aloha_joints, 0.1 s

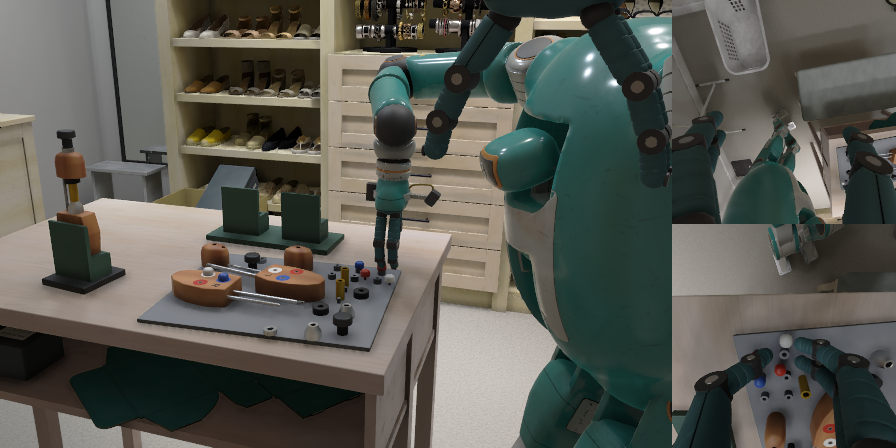R joints 71 69 -74 138 74 -81 15, 298 -196 63, 0 -1 -100, 34 94 0, 23, tips 0 -21 145, 12 19 147, -12 19 147. L joints 107 113 -67 111 -62 112 -7, 300 437 382, -1 0 -100, 82 -58 -1, 126, tips 0 75 145, 12 -74 147, -12 -74 147. Torso joints 474. Base. Camera 467 852 466, -6 -95 -31, -100 7 0
[1.868, 1.968, -1.168, 1.935, -1.085, 1.947, -0.124, 1.00, 0.000, 0.075, 0.145, 0.012, -0.074, 0.147, -0.012, -0.074, 0.147, 1.242, 1.210, -1.288, 2.410, 1.296, -1.422, 0.270, 0.18, 0.000, -0.021, 0.145, 0.012, 0.019, 0.147, -0.012, 0.019, 0.147, 0.474, 0.000, 0.000, 0.000]

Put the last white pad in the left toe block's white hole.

[1.868, 1.967, -1.168, 1.934, -1.085, 1.947, -0.124, 1.00, 0.000, 0.075, 0.145, 0.012, -0.074, 0.147, -0.012, -0.074, 0.147, 1.233, 1.201, -1.295, 2.404, 1.280, -1.419, 0.274, 0.19, 0.000, -0.021, 0.145, 0.012, 0.019, 0.147, -0.012, 0.019, 0.147, 0.474, 0.000, 0.000, 0.000]
